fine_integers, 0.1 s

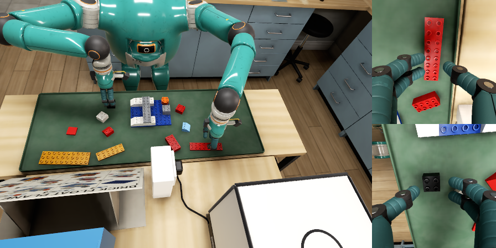R 435 -152 65, -1 1 -100, 100 -2 -1, 41, tips 0 -29 145, 12 29 146, -12 29 147. L 658 203 66, 0 0 -100, 100 -9 0, 25, tips 0 22 145, 12 -21 147, -12 -21 147. Base. Camera 1027 -29 778, -52 18 -83, 15 98 12
43545,-15155,6538,-22331,-21919,-67,4081,0,-2931,14530,1152,2857,14642,-1152,2862,14656,65780,20253,6562,-23157,-21172,20,2527,0,2177,14545,1152,-2053,14657,-1151,-2066,14692,0,0,0

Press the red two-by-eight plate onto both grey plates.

43336,-16140,6398,-22333,-21926,5,4113,0,-2939,14526,1152,2944,14628,-1151,2948,14642,65810,20285,6547,-23156,-21166,23,2536,0,2162,14592,1151,-2129,14662,-1151,-2102,14695,12,0,-2
